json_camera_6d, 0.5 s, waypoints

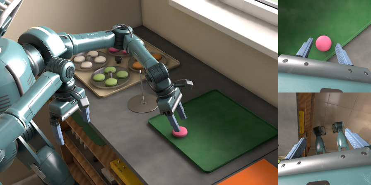R -196 110 1364, 9 83 55, -55 51 -67, 110. L 145 107 1631, 40 83 40, -36 54 -76, 64. Base. Camera 1824, -9 -83 -55
{"right": {"position": [-0.196, 0.110, 1.364], "rotation": [0.832, 0.245, -0.498, -0.548, 0.506, -0.666], "gripper": 0.110}, "left": {"position": [0.145, 0.107, 1.631], "rotation": [0.845, -0.160, -0.510, -0.358, 0.539, -0.762], "gripper": 0.064}, "base": [0.000, 0.000, 0.000]}

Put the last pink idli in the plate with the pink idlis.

{"right": {"position": [-0.196, 0.110, 1.364], "rotation": [0.832, 0.245, -0.498, -0.548, 0.506, -0.666], "gripper": 0.110}, "left": {"position": [0.147, 0.132, 1.647], "rotation": [0.845, -0.160, -0.510, -0.358, 0.539, -0.762], "gripper": 0.064}, "base": [0.000, 0.000, 0.000]}
